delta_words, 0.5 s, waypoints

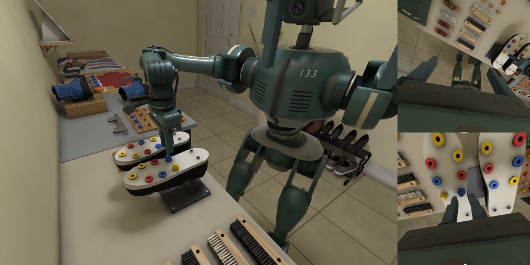R -91 326 464, 1 100 0, -53 0 85, 26. L 136 46 225, 0 100 0, -74 0 68, 110. Base. Camera 527, 0 52 86, 100 -1 0

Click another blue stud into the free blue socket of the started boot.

R left 22 up 40 away 98 L right 0
